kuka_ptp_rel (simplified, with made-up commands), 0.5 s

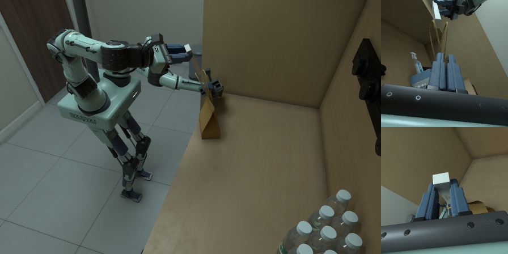R joints 24 12 7 59 56 73 129, 498 -276 428, 65 73 -21, 58 -66 -47, 22. L joints -32 98 -95 50 27 -115 -127, 528 -101 196, -7 -79 60, -81 -31 -50, 6. Torso joints 323. Camera 725 -973 801, -21 70 -68, 96 29 0

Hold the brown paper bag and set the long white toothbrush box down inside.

R: PTP_REL {A1 0.27, A2 1.12, A3 0.36, A4 6.04, A5 1.90, A6 -3.23, A7 -6.54}
R: GRIP(17.0)
L: GRIP(0.0)
